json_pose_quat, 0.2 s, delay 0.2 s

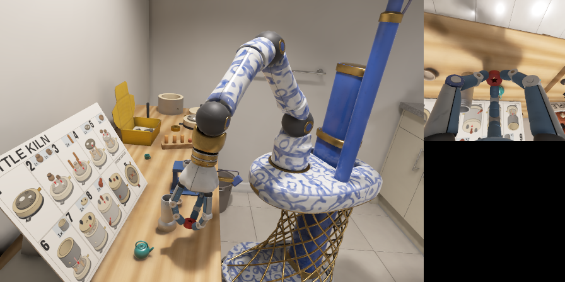R 552 259 925, 18 8 -98, 67 72 18, 24, tips 0 -20 146, 18 10 146, -18 10 146. Base. Camera 743 761 1368, -38 -83 -40, -92 38 8
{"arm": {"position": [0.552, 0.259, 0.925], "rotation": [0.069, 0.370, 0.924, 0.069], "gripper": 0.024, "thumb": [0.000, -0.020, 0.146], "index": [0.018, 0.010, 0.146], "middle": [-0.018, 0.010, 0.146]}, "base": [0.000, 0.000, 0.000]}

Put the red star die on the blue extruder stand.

{"arm": {"position": [0.529, 0.208, 0.968], "rotation": [0.154, 0.257, 0.947, 0.114], "gripper": 0.010, "thumb": [0.000, -0.011, 0.142], "index": [0.003, 0.003, 0.140], "middle": [-0.004, 0.003, 0.140]}}
